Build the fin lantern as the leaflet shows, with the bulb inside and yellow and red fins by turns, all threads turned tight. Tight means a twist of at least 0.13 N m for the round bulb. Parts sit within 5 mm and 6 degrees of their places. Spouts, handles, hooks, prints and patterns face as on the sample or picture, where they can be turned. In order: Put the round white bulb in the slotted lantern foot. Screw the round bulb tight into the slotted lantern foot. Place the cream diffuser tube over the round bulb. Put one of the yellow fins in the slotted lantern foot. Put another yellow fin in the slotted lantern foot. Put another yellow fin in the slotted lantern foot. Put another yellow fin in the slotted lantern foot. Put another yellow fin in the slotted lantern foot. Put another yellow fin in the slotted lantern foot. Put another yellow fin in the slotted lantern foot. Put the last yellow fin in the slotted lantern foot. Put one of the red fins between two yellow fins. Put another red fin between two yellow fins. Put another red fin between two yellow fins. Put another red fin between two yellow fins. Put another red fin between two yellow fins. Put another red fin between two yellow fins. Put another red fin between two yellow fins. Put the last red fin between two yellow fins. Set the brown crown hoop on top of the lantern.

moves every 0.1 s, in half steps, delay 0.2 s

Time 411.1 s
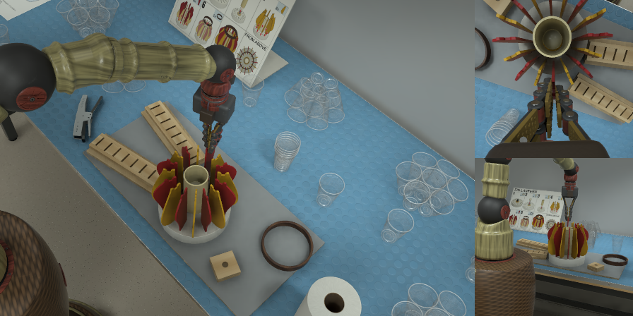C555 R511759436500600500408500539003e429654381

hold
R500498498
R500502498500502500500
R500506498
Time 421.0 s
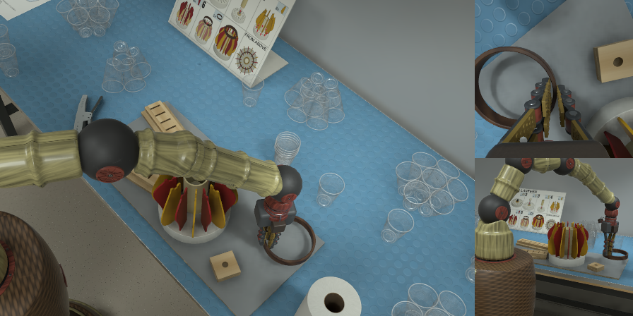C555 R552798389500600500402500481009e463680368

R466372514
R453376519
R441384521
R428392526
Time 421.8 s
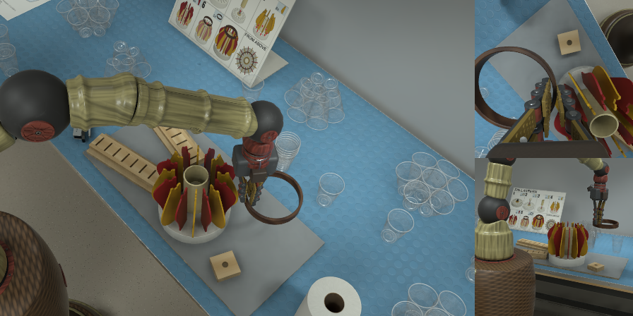C555 R530753398501600500402501481009e435649367

R379470544
R377486546
R379504544
R390518539
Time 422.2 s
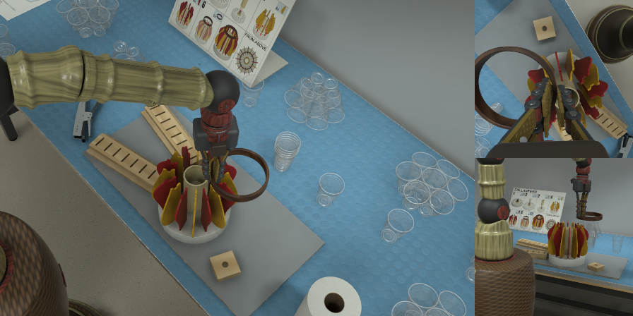C555 R506746407501600500402501481009e417641366

R409530531
R435532523
R463532510
R484524504
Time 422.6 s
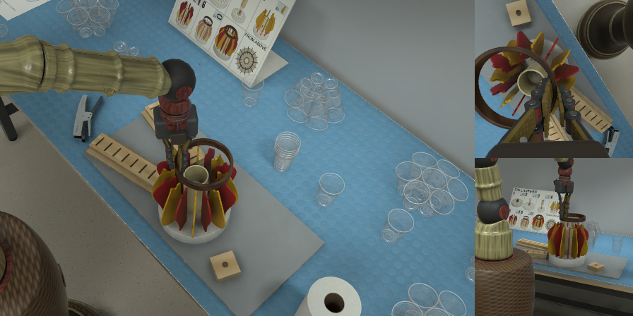C555 R489751414500600500402500481009e408639365

Re496524499
Re493522497
hold
hold
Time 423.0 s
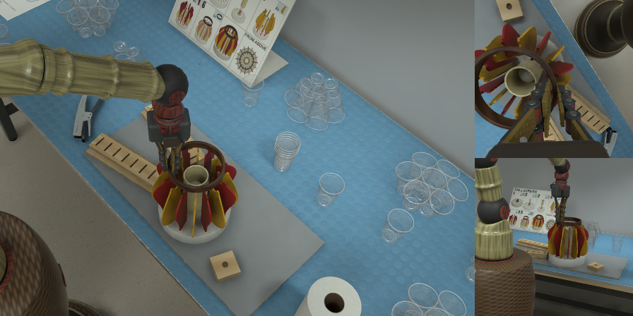C555 R486755415499600500402499481009e407640365

R499498496
R501502496
R501506494
R499508494
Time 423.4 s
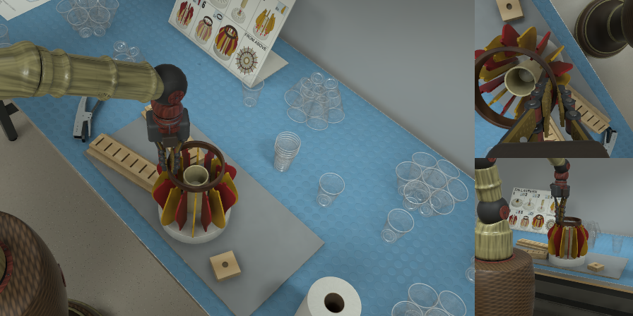C555 R486755415500600500402500481009e406642365

R497510497
R498510498
R500510498
R499508496
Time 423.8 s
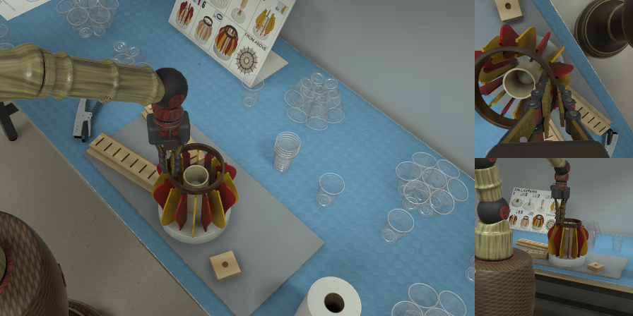C555 R486757415500600500402500481009e407642365

R499508496
hold
hold
hold
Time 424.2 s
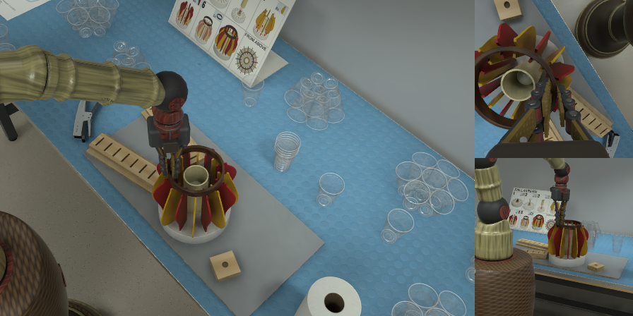C555 R486759415500600500402500481009e408643365

R499500496500500500525
hold
hold
hold
hold
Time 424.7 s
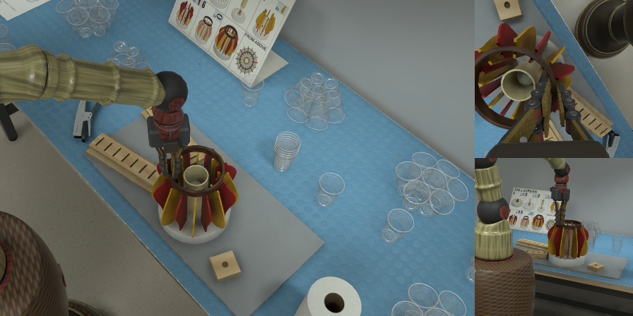C555 R486760415500600500402500481013e408643366

hold
hold
R500488498
R500474498
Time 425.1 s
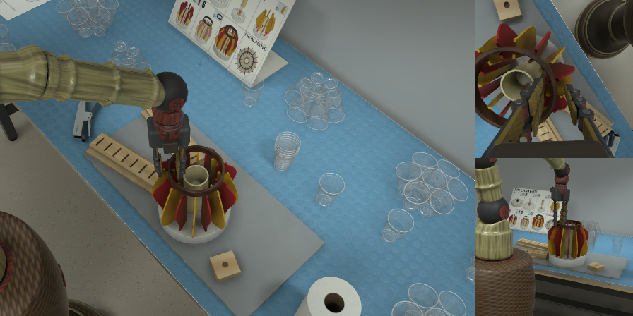C555 R486760414500600500402500481034e408643365

R498454498
R495436495e485490489
R490420492e474486483
R485408487
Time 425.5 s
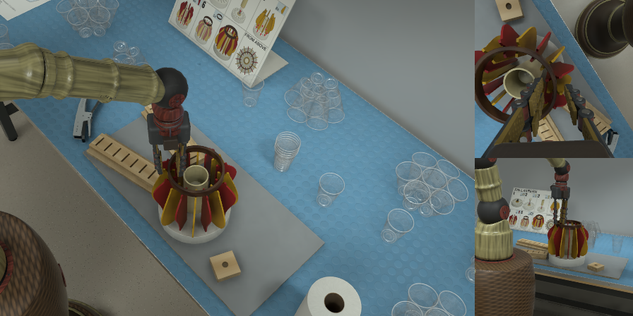C555 R486754415500600500402500481034e405641364

R478410484
R475426481
R478446484
R485462487
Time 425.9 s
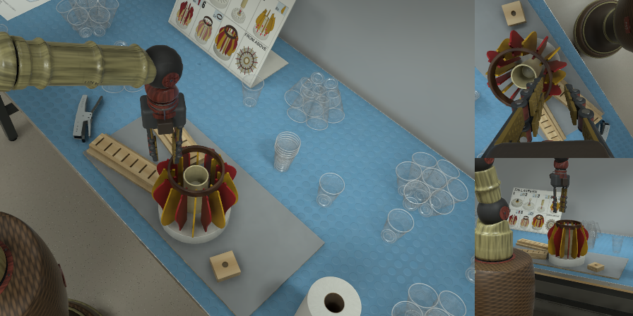C555 R483739413500600500402500481034e399638360

R492478492
R497490495
hold
hold
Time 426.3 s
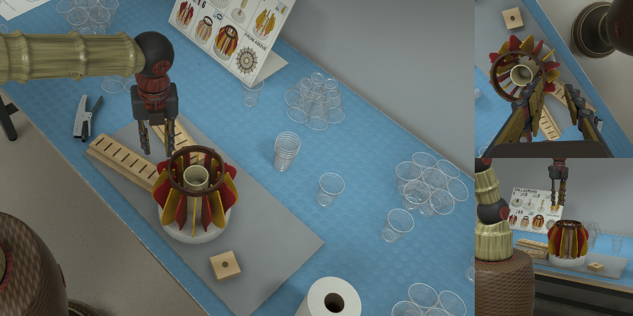C555 R480731411500600500402500481034e395635357

hold
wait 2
R499498494
hold
hold
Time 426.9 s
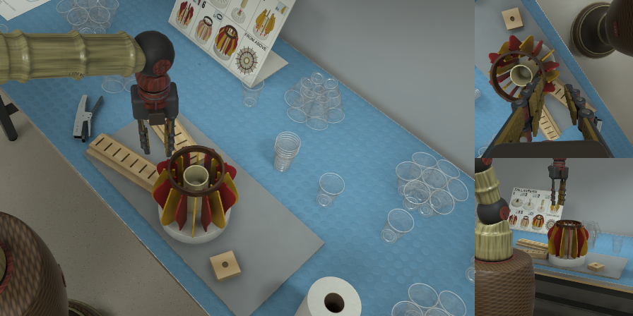C555 R480731411500600500402500481034e395635357

hold
hold
hold
hold
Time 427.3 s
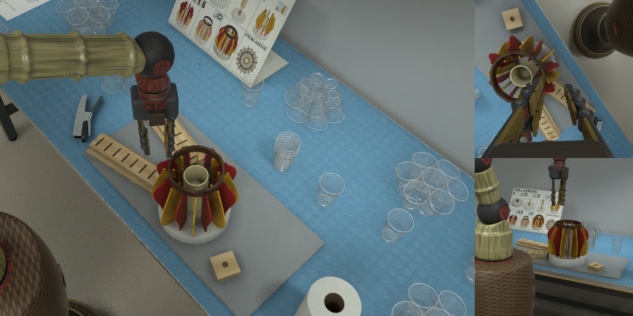C555 R480731410500600500402500481034e395635357

hold
hold
hold
hold
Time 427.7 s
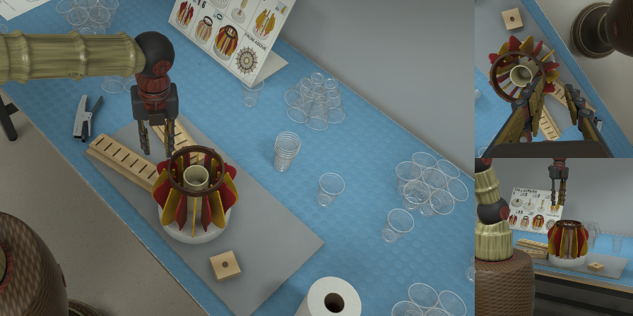C555 R480731410500600500402500481034e395635357

done
